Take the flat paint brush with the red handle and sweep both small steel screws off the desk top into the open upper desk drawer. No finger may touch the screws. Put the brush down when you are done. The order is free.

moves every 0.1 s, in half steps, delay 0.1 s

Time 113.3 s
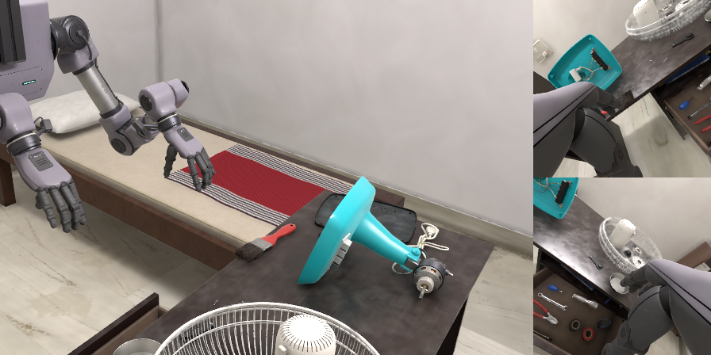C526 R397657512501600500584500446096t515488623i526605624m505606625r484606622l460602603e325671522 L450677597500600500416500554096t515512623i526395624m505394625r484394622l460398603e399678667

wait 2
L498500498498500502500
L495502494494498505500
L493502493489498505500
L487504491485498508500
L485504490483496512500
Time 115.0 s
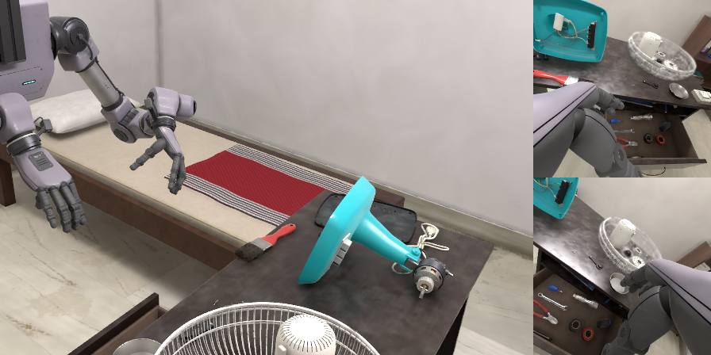C526 R397657512501600500584500446096t515488623i526605624m505606625r484606622l460602603e325671522 L431669585453559435412470537096t515512623i526395624m505394625r484394622l460398603e396676685

L489446509459470583500
L502442516462468589500
L517438522463466597500
L533438528463466605500
L552442534464466609500
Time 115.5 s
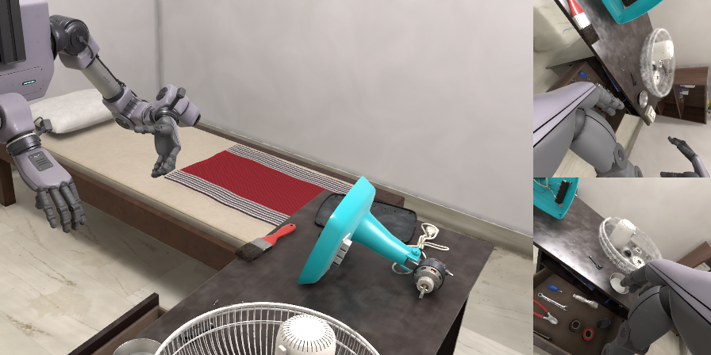C526 R397657512501600500584500446096t515488623i526605624m505606625r484606622l460602603e325671522 L432650589457487410449422535096t515512623i526395624m505394625r484394622l460398603e395670698

L567448541462466613500
L582456547459466619500
L594466552455466620500
L607478556451466622500
L611494560443470621500
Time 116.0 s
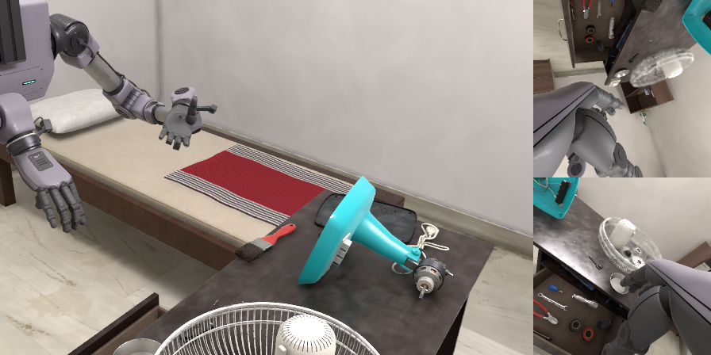C526 R397657512501600500584500446096t515488623i526605624m505606625r484606622l460602603e325671522 L456636602530444423526427563096t515512623i526395624m505394625r484394622l460398603e393665708

L609512560437472616500
L605534559432472612500
L597558554428476611500
L584582545424478609500
L566602529422482607500
